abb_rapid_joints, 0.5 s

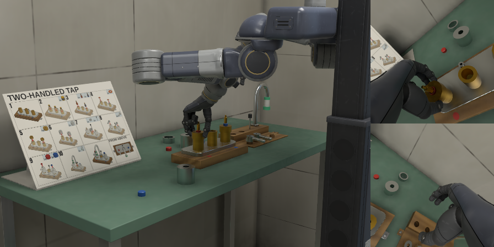R joints 57 97 -72 120 72 -85 63, 446 -177 253, 0 0 -100, 100 1 0, 68, tips 15 5 124, 24 88 126, 6 88 126, -10 40 66, -21 39 60. L joints 32 85 -104 125 41 -88 101, 397 82 104, 0 1 -100, -100 -6 0, 37, tips 15 -20 124, 24 -73 125, 6 -73 125, -10 -40 61, -21 -40 55. Torso joints 573. Base. Camera -678 1372 487, 65 -74 -20, -75 -66 0
T_ROB_R: MoveAbsJ [56.8,97.4,-72.0,119.8,72.5,-85.1,63.4], vmax, fine, tool0;
T_ROB_R: g_MoveTo 68.0;
T_ROB_R: Set_thumb [14.7,5.1,124.2];
T_ROB_R: Set_index [24.2,88.3,125.6];
T_ROB_R: Set_middle [6.1,87.9,125.6];
T_ROB_R: Set_ring [-9.7,40.2,66.1];
T_ROB_R: Set_little [-21.0,39.4,59.8];
T_ROB_L: MoveAbsJ [31.9,85.0,-104.1,124.9,41.1,-88.1,101.2], vmax, fine, tool0;
T_ROB_L: g_MoveTo 37.4;
T_ROB_L: Set_thumb [15.3,-20.4,124.3];
T_ROB_L: Set_index [24.2,-73.1,125.0];
T_ROB_L: Set_middle [5.7,-72.5,124.9];
T_ROB_L: Set_ring [-9.7,-39.9,61.1];
T_ROB_L: Set_little [-21.1,-39.7,54.9];
Set_torso [573.5];
Set_base [0.0,0.0,0.0];

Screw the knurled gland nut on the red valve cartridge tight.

T_ROB_R: Set_thumb [14.8,5.4,124.2];
T_ROB_R: Set_index [24.1,87.8,125.5];
T_ROB_R: Set_middle [6.0,87.9,125.6];
T_ROB_R: Set_ring [-9.8,40.3,65.8];
T_ROB_R: Set_little [-20.8,39.4,59.9];
T_ROB_L: MoveAbsJ [48.5,99.3,-111.8,121.8,60.0,-35.3,42.9], vmax, fine, tool0;
T_ROB_L: g_MoveTo 22.8;
T_ROB_L: Set_thumb [17.2,-47.7,115.6];
T_ROB_L: Set_index [22.0,-59.4,121.5];
T_ROB_L: Set_middle [5.8,-59.6,120.5];
T_ROB_L: Set_ring [-9.6,-40.9,57.5];
T_ROB_L: Set_little [-21.2,-40.9,52.3];
